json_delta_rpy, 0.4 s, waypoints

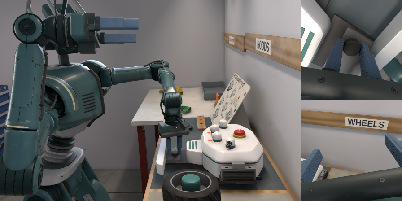R 374 -398 545, 97 22 -7, 23 -94 25, 110. L 423 12 78, 0 0 -100, -94 -35 0, 28. Base. Camera 499 -1030 550, -14 96 -24, 99 13 -7

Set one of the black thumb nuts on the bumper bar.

{"right": {"position": {"x": 0.2, "y": 0.0, "z": -0.1}}, "left": {"position": {"x": 0.0, "y": -0.5, "z": -0.5}, "rotation": {"roll": -0.9, "pitch": 0.1, "yaw": -51.0}, "grip": 0.00}, "base": {"forward": -0.2, "left": 0.4, "turn_left": 0.0}}
